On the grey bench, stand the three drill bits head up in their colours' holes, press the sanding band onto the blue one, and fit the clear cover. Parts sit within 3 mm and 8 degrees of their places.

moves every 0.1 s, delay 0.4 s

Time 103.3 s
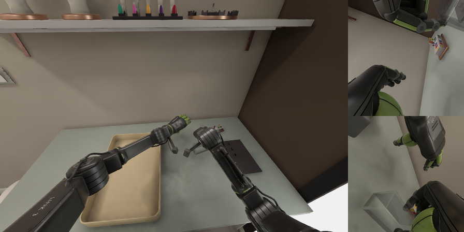C538 R534628356543588519461499592021t515521624i515569625m506544564r490541558l478541552e566621274 L508630389515571569420550466096t515512623i521394624m504394625r487393622l472396602e432590293 E492538

R505489518
R509487526500499499500
R513486532499498498500
R516487535
R519490536
R522493535500501500500
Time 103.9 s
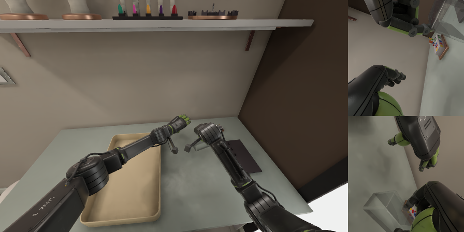C538 R536625362543588519460500592021t515521624i515569625m506545563r490542556l478542551e566619279 L508630389515571569420550466096t515512623i521394624m504394625r487393622l472396602e432590293 E492538

R525495535501502501500
R527497533501502501500
R528498530501503502500
R526499525502503502500
R520500518502502502500
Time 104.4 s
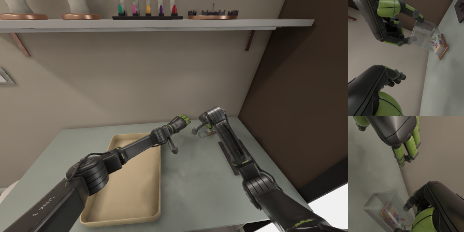C538 R545620380545588518459502591021t515521624i515569625m506545563r490542556l478542551e567610290 L508630389515571569420550466096t515512623i521394624m504394625r487393622l472396602e431590293 E492538

R513500511501502501500
R508499506
R503499502
R501499500501500500500
R500499499
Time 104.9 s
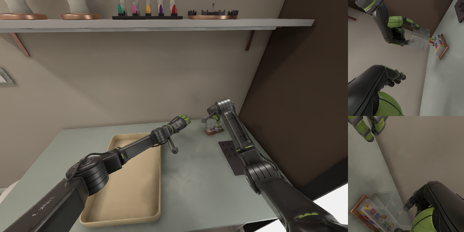C538 R558620395543589517463500593021t515521624i515569625m506545563r490542556l478542551e568602297 L508630388515571569420550466096t515512623i521394624m504394625r487393622l472396602e431590293 E492538

hold
hold
R499500497503500499500
R498503495506499497500
R498505493508499497500
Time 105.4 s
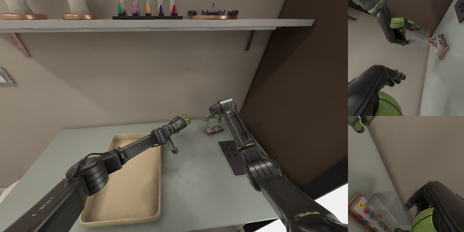C538 R562621398542589517465499594021t515521624i515569625m506545563r490542556l478542551e568601298 L508630388515571569420550466096t515512623i521394624m504394625r487393622l472396602e431590293 E492538

R498506493509499497500
R498508493509499498500
R497509494508499499500
R498508495506500499500
R499506495504500499500
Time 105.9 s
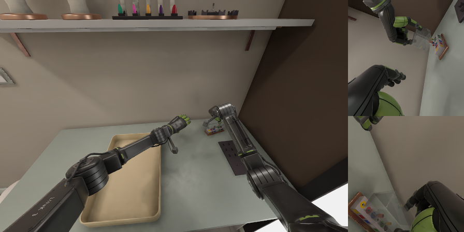C538 R561622397545586524464493593021t515521624i515569625m506545563r490542556l478542551e570605294 L508630388515571569420550466096t515512623i521394624m504394625r487393622l472396602e431590293 E492538

R499504497
R499503498501500500500
R498501500
R498500501
R498499502
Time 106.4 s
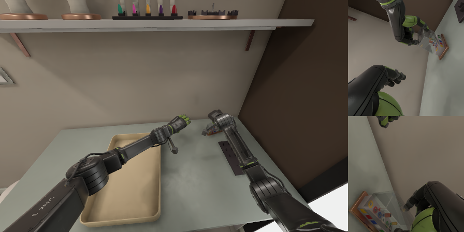C538 R561627395547581535462482591021t515521624i515568625m506545563r490542556l478542551e572611287 L508630389515571569420550466096t515512623i521394624m504394625r487393622l472396602e431590293 E492538

R498499502499500499500
R498501503495500498500
R498503504491501497500
R498502504491501497500
R499502503493501497500
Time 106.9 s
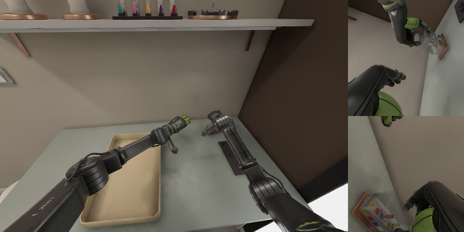C538 R560629396547581535462482591021t514521624i515568625m506545563r490542556l478542551e571611286 L508630389515571569420550466096t515512623i521394624m504394625r487393622l472396602e431590293 E492538

R500501502495501498500
R501500500497500499500
R502501499498500501500
R502503499498500503500
R502503500498500504500
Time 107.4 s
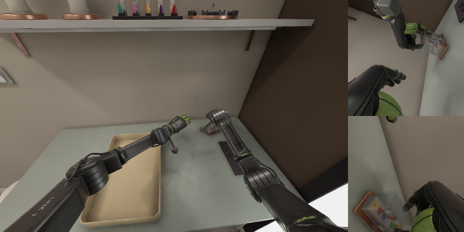C538 R560630398551583524463495593021t514521624i515568625m506545563r490542556l478542551e568607293 L508630389515571569420550466096t515512623i521394624m504394625r487393622l472396602e431590293 E492538

R502503500499500505500
R501503500499500505500
R501503499499500504500
R500500499499500502500
hold
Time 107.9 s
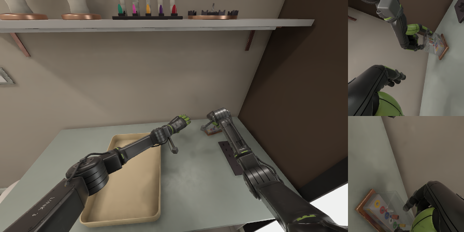C538 R561633398548586520463499593021t514521624i515568625m506545563r490542556l478542551e567605294 L508630388515571569420550466096t515512623i521394624m504394625r487393622l472396602e431590293 E492538

hold
Rt501509499i501490498
Rt500503500i500497500
Rt500499500i500501500
Rt500497500i500503500
Rt500495500i500505500
Rt501486499i501517499m500499505r500500503l500499504
Rt501490500i501514500m500499506r500499504l500499503
Rt501494500m500500506r500500505l501498506
